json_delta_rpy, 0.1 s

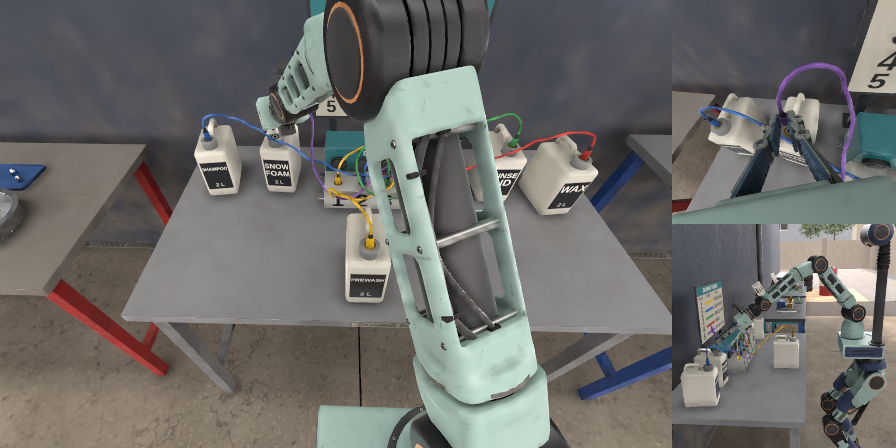R 726 321 1021, 74 34 -58, 42 -91 0, 14. Base. Camera -2 137 1450, 66 2 -75, 3 -100 0

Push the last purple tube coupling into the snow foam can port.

{"arm": {"position": {"x": 0.0, "y": 0.0, "z": -2.4}, "grip": 0.00}}
